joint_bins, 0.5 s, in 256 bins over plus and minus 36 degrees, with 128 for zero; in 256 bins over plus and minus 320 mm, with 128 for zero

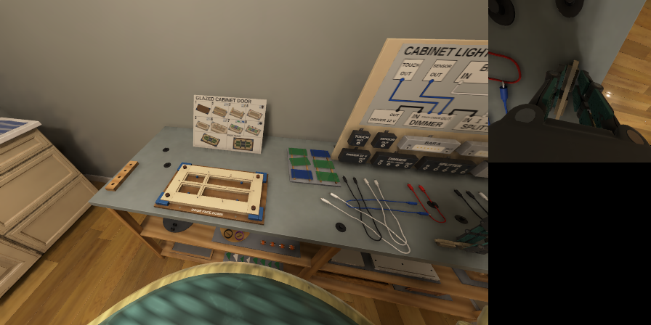R joints 128 8 -46 104 50 -42 3, 587 -650 33, 0 0 -100, -99 -15 0, 24. Torso joints 625. Base. Camera 129 26 618, 69 23 -68, 32 -95 0

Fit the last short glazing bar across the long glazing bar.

128 128 128 128 128 128 128 1 128 128 128 128
